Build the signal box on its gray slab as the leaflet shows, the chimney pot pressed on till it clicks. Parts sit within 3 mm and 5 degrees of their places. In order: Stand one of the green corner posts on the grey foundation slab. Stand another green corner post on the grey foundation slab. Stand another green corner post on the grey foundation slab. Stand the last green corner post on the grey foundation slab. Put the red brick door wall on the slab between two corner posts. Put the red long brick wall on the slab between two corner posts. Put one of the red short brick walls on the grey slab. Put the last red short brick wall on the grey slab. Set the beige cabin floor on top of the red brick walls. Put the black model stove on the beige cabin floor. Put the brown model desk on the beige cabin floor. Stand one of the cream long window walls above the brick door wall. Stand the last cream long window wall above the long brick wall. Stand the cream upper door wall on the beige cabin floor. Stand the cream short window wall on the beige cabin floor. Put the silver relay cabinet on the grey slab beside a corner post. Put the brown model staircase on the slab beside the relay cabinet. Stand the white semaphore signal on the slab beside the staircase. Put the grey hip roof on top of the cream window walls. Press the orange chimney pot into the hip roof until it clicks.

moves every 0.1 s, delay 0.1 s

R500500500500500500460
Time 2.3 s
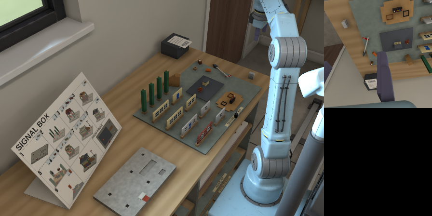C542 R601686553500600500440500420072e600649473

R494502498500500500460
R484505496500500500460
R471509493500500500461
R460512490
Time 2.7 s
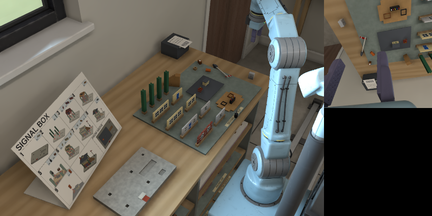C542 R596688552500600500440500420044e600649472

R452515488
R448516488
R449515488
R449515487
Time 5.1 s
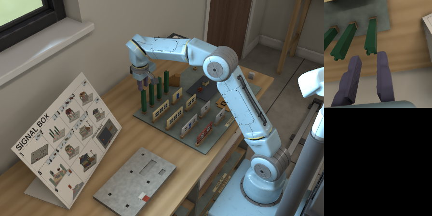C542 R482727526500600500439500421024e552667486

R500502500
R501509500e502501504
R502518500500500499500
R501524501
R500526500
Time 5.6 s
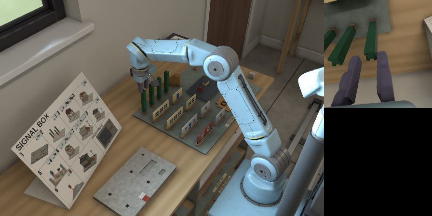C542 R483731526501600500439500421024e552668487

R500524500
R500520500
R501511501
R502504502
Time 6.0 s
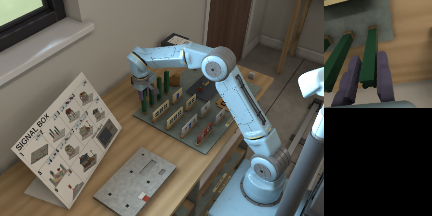C542 R482742526501600500439500421024e551670489

hold
hold
R500499499500500500484
hold
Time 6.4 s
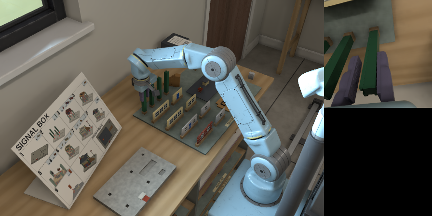C542 R483743526501600500439500421024e551670489

R500500500
hold
hold
hold
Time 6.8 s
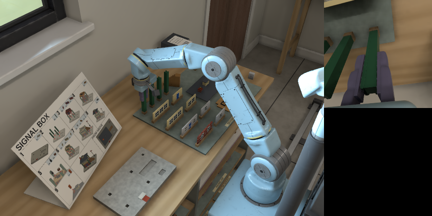C542 R483742526501600500439500421015e551670489

hold
hold
R500492500
R500482498
R499474490
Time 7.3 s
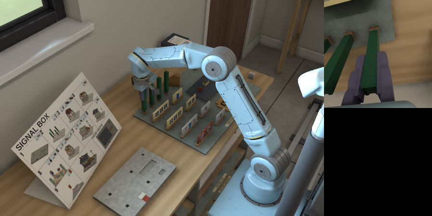C542 R483739526501600500439500421015e552669488

R498474479
R497481464
R496492453
R495499448
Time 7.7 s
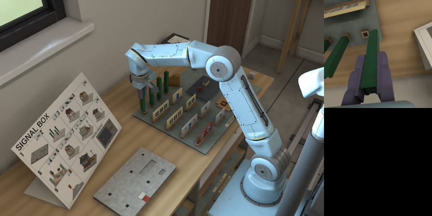C542 R482731515501600500439500421015e553665482

R495500448500499500500
R495500448
R495500449
R495499447
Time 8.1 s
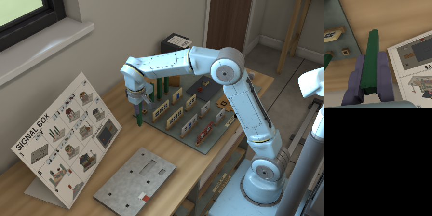C542 R479731492501600500439501421015e555660472

R496500449
R496500448
R496500448
R495500449499499500500
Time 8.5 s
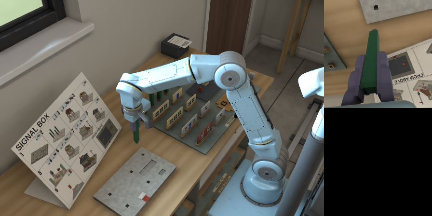C542 R477731469501600500439501421015e555658463

R495500448
R495500448
R496500449e491503486
R496500448
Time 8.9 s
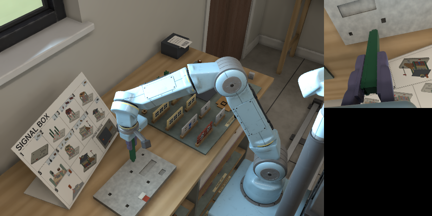C542 R475731444501600500440500420015e552658454

R495500448
R495500447500499499500
R496501450
R496506451
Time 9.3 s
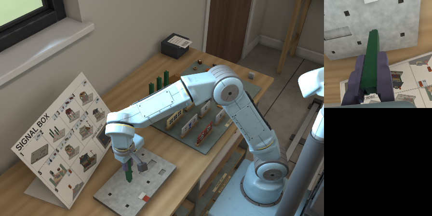C542 R472731421502600500441501420015e546661446

R496511456
R497516474
R499516489
R500511497
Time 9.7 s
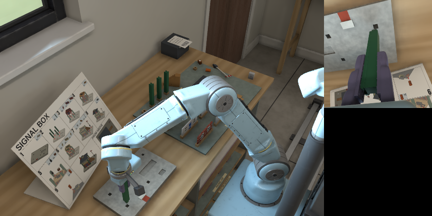C542 R471737409502600500441501419015e542664441

hold
hold
hold
R500501501
R501503501500500501500
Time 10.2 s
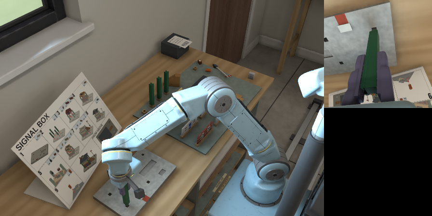C542 R471738408502600500441501419015e541664441

R501505500
R501505500
R500505500
R500505500
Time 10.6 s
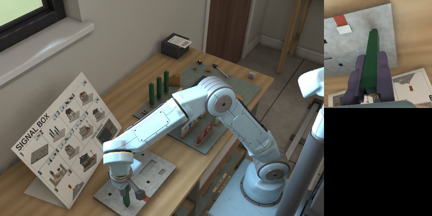C542 R471740408501600500441500420015e541664441

R500505500
R500505500
R500505500
R500505500
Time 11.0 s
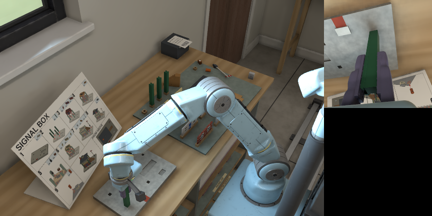C542 R471743408501600500441500419015e540665441

R500504500
hold
hold
R500501500500500500510
R500501500500500500509
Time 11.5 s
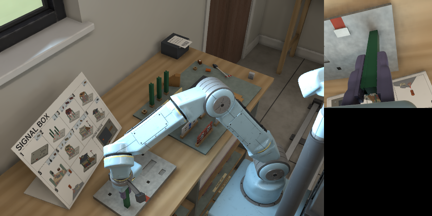C542 R471744408501600500441500419015e540665441

hold
hold
hold
R499499499
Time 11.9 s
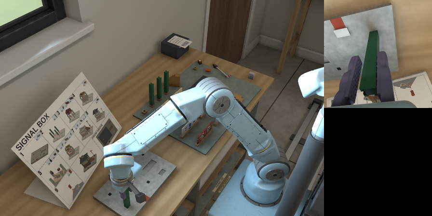C542 R471744408501600500441501419024e540665441

hold
hold
hold
R500491500
R500482500
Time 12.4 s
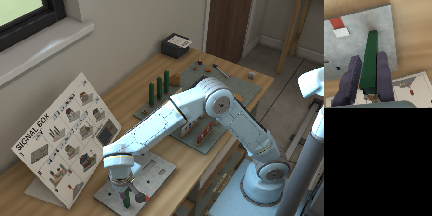C542 R471743408501600500441501419024e540665440

R500476500
R500473500
R500470504
R501470510
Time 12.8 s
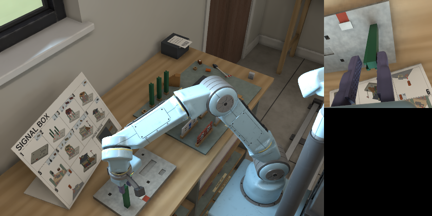C542 R471732408501600500441500419024e543663440

R503478527
R506487543
R507495551
R508499552
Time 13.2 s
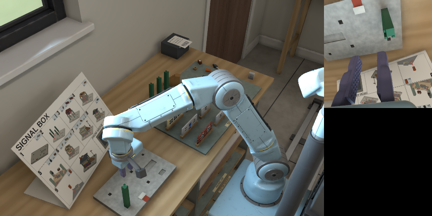C542 R473724422501600500441500420024e550659447

R508500553
R507500552500501500500
R507499552
R507499551
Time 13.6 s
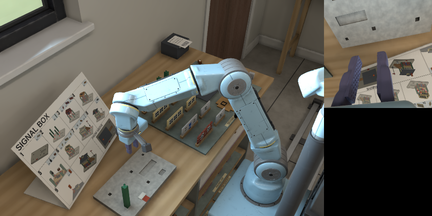C542 R477724445501600499440500420024e556656454

R508500553501500500500
R507500552
R507500552e505500519
R507500552500501500500
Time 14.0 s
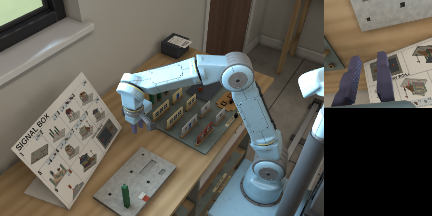C542 R480724467500600500440500420024e559655461

R508500553
R508500551
R508500553
R507500553
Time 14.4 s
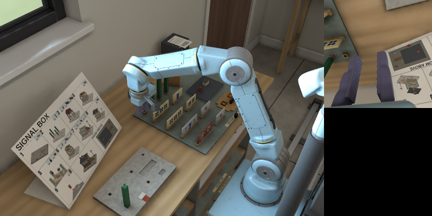C542 R483724487500600500440500420024e560656467

R507500551
R507500551501501500500
R508500553
R508500552
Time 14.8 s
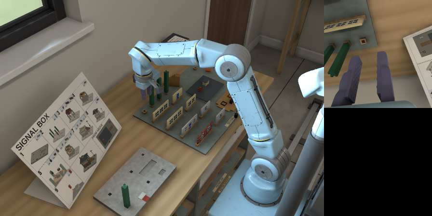C542 R487723513500600500439500421024e559660478

R508501551
R506502546
R504507532
R503511517
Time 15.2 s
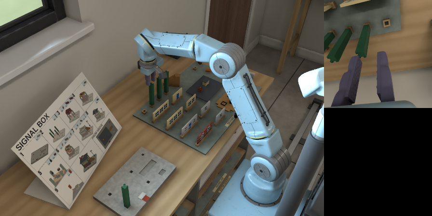C542 R490724532501600500439500421024e557665486

R501508506
hold
hold
hold
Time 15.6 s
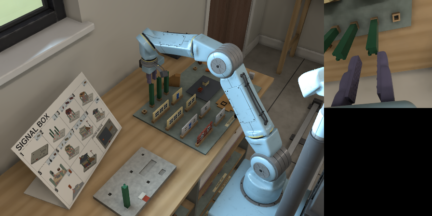C542 R491727536500600500439500421024e556667489

hold
R500509500
R499519500499501500500
R499525501
R500527500500500500500
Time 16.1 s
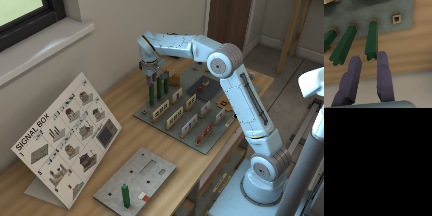C542 R491732537500600500438500421024e555668490

R500525499
R500521500
R501511501
R502504502
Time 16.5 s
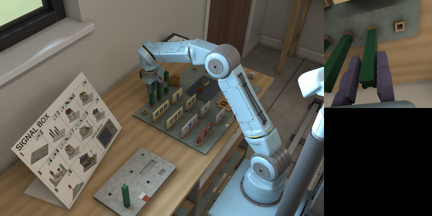C542 R491742536501600500439500421024e555669492

hold
hold
R500499500500500500484
hold
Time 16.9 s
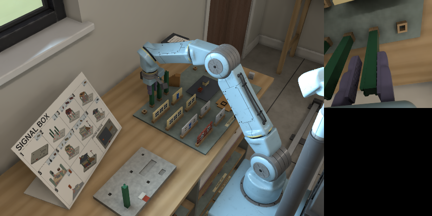C542 R491743537500600500438500421024e555669492

hold
hold
hold
hold
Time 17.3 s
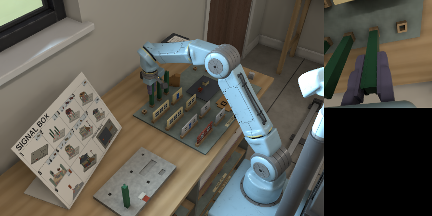C542 R491742537500600500438500421015e555669492

hold
hold
R500492500
R499482498
R497474490500504500500
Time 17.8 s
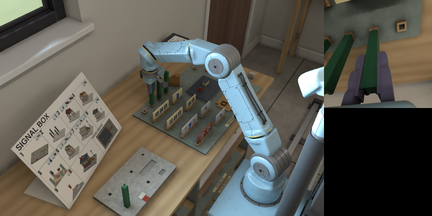C542 R491739537500600500438500421015e555668491

R494473480500508500500
R490482467500512500500
R487494458500516500500e499491480
R486499454500518499500
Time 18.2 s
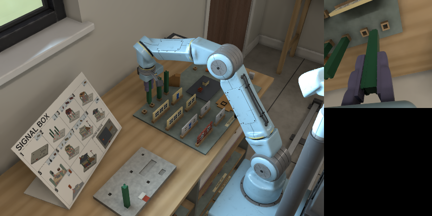C542 R488731526500600500428500431015e555665485

R486499455500517500500
R485500454500517500500
R486500454500518500500
R486500455500518500500
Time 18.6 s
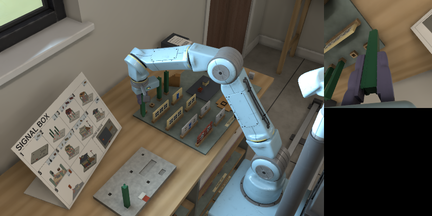C542 R481731506501600500412501453015e554662476

R486500454500517500500
R486500454499517500500
R486500455499517500500
R486500455500517500500
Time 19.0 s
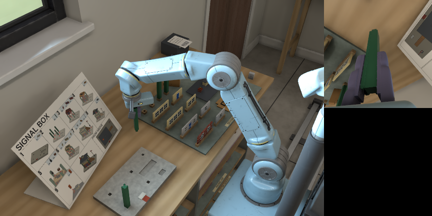C542 R474731484501600500402501481015e550661464

R486500454500518500500
R487500455500518500500
R486500455500517500500
R486500453500517500500
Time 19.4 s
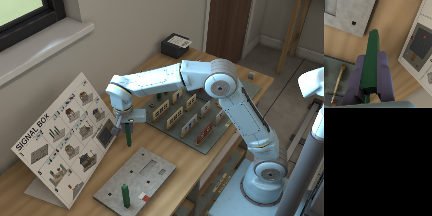C542 R469731467501600500400501505015e547661457

R486500455500517500500
R486500455500517500500
R486500455500517500500
R487500455500518501500
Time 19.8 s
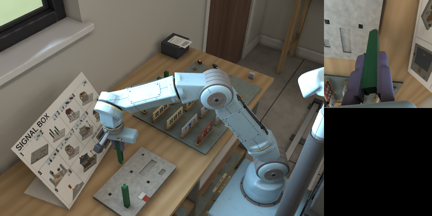C542 R462731446501600501405501531015e542664448

R487501455500517501500
R487506457500516500500
R488512462500515500500
R492516475499510500500e490510491
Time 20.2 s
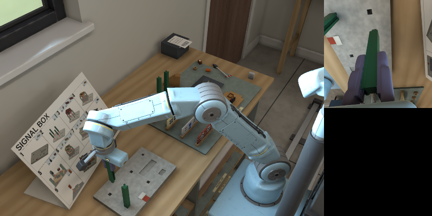C542 R456733427501600501416501554015e536668438

R497516489
R499510498500501501500
hold
R500500501500500500500
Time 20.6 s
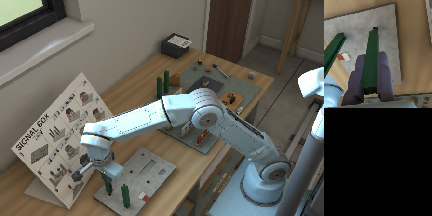C542 R454738422500600500420500560015e533671435

hold
hold
hold
R500501500
R500503500
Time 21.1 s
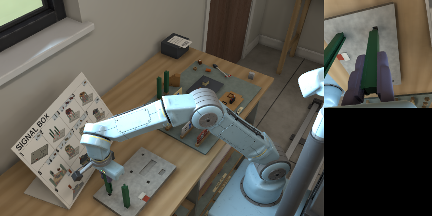C542 R454738423501600500420500560015e532672435

R499505500
R499505500
R500505500
R500505500
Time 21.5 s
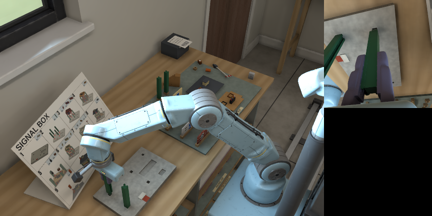C542 R454740423501600500420500559015e532672435

R500505500
R500506500
R500505500
R500505500
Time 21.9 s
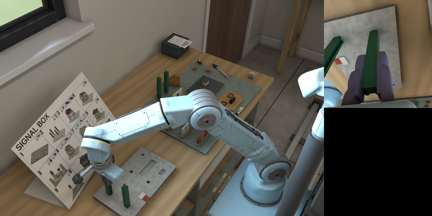C542 R454742423500600500420500560015e531673435

R500503500
hold
hold
R500501500500500500510
R500501500500500500509
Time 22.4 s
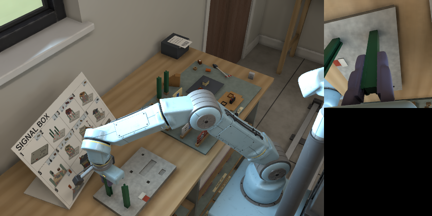C542 R454743423501600500420500560015e531673435

hold
hold
R500499500
R499499501
